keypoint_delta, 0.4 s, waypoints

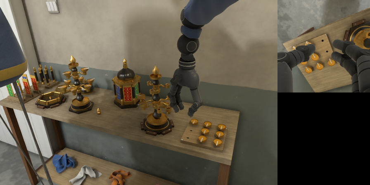R 158 472 796, -2 100 -1, -63 0 78, 37, tips 0 -30 177, 15 29 178, -15 29 178. Camera 643, -3 44 90, 100 6 0

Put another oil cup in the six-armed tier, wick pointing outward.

R644570507516500506492501495t500501500i500500500m500500500
